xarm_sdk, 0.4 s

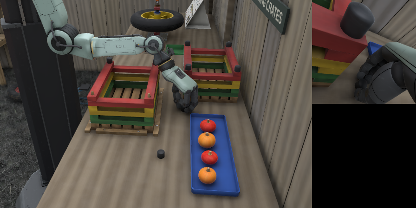R 392 453 871, 0 0 -100, 85 52 0, 20, tips 20 36 149, 31 74 150, 9 75 150, -13 48 80. Base. Camera 1262 -60 1483, -78 35 -52, 41 91 0
arm.set_servo_cartesian([392.0, 453.0, 870.6, 180.0, -0.3, 121.5])
arm.set_gripper_position(146)
arm.move_thumb(19.8, 35.8, 148.6)
arm.move_index(31.0, 74.5, 150.2)
arm.move_middle(8.5, 74.8, 149.8)
arm.move_ring(-13.4, 48.5, 79.8)
base.move(0.0, 0.0, 0.0)

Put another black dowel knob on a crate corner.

arm.set_servo_cartesian([392.8, 452.5, 872.0, 180.0, -0.3, 121.4])
arm.set_gripper_position(7)
arm.move_thumb(21.6, 53.1, 143.8)
arm.move_index(29.1, 64.3, 147.5)
arm.move_middle(7.6, 66.7, 147.1)
arm.move_ring(-13.4, 48.5, 76.8)
